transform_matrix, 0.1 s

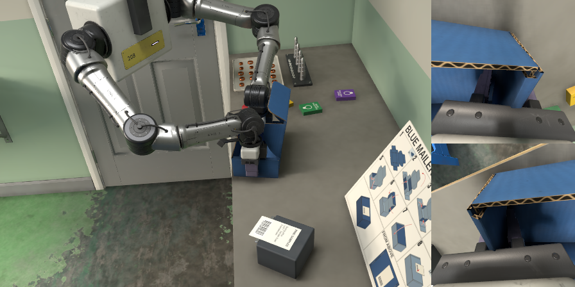R 603 -104 847, 6 -11 -99, -43 89 -13, 14. L 509 89 843, -7 15 -99, -42 89 17, 34. Base. Camera 1242 -996 1776, -53 61 -59, 80 59 -11
right matrix: -0.902 -0.427 0.058 0.603 -0.431 0.895 -0.115 -0.104 -0.003 -0.129 -0.992 0.847; gripper: 0.014
left matrix: -0.904 -0.422 -0.072 0.509 -0.428 0.891 0.152 0.089 0.000 0.168 -0.986 0.843; gripper: 0.034
base: 0.000 0.000 0.000

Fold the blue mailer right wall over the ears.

right matrix: -0.902 -0.425 0.071 0.602 -0.431 0.888 -0.161 -0.109 0.005 -0.176 -0.984 0.827; gripper: 0.034
left matrix: -0.904 -0.422 -0.075 0.506 -0.428 0.890 0.157 0.090 0.001 0.174 -0.985 0.834
